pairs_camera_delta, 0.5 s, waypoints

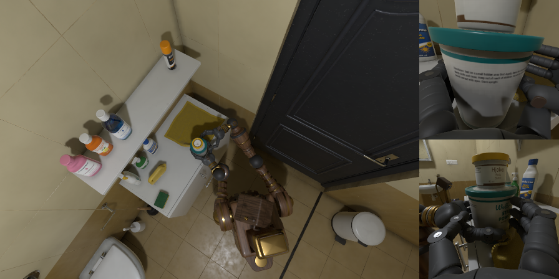R -26 23 1454, -78 59 -22, -63 -75 22, 76, tips 0 -48 145, 23 46 147, 0 46 147, -23 46 147. L -69 46 1478, -57 -78 26, 82 -56 13, 100, tips 0 60 145, 23 -59 147, 0 -58 147, -23 -57 147. Camera 2275, -5 -30 -95

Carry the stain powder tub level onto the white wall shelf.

R: position x=-8 y=+1 z=+0 rotation rx=-1.1 ry=+2.3 rz=-0.1 grip=-19 thumb thumb_x=+0 thumb_y=+11 thumb_z=+0 index index_x=+0 index_y=-11 index_z=+0 middle middle_x=+0 middle_y=-11 middle_z=+0 ring ring_x=+0 ring_y=-11 ring_z=+0 | L: position x=-9 y=+1 z=-3 rotation rx=-0.1 ry=-0.4 rz=-1.5 grip=-12 thumb thumb_x=+0 thumb_y=-13 thumb_z=+0 index index_x=+0 index_y=-3 index_z=+0 middle middle_x=+0 middle_y=-1 middle_z=+0 ring ring_x=+0 ring_y=+1 ring_z=+0
